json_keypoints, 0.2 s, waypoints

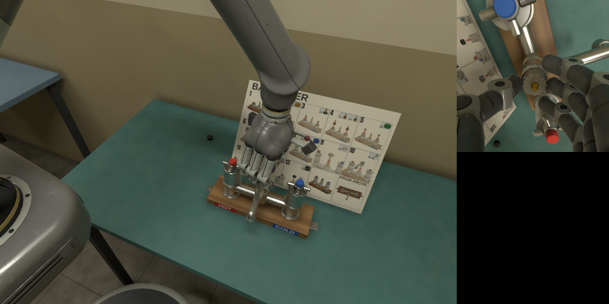R 506 -237 158, -1 0 -100, -97 24 1, 29, tips 0 -25 176, 30 18 177, 0 27 179, -30 19 177. Camera 72 -367 661, 62 34 -70, 49 -87 1
{"arm": {"points": [507.6, -236.6, 278.2, 530.3, -242.8, 158.0, 482.7, -231.2, 158.4], "thumb": [0.0, -24.9, 176.2], "index": [30.3, 18.4, 177.4], "middle": [0.0, 27.3, 178.9], "ring": [-30.3, 19.0, 177.3]}}

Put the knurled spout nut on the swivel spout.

{"arm": {"points": [507.5, -236.5, 277.9, 533.3, -243.5, 157.7, 479.6, -230.5, 158.1], "thumb": [0.0, -29.4, 176.2], "index": [30.3, 24.0, 177.4], "middle": [0.0, 30.8, 178.8], "ring": [-30.3, 24.6, 177.3]}}
